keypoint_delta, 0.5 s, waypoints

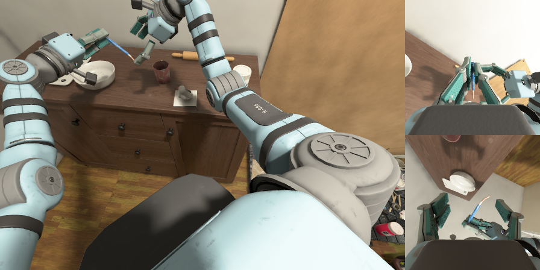R -198 287 526, -74 66 15, 10 32 -94, 95. L -288 248 513, 37 7 93, 66 -72 -21, 5. Camera 496, 0 82 57, 100 0 0

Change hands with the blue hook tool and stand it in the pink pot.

R484552492511484521586555602 L505476485518538485517516489
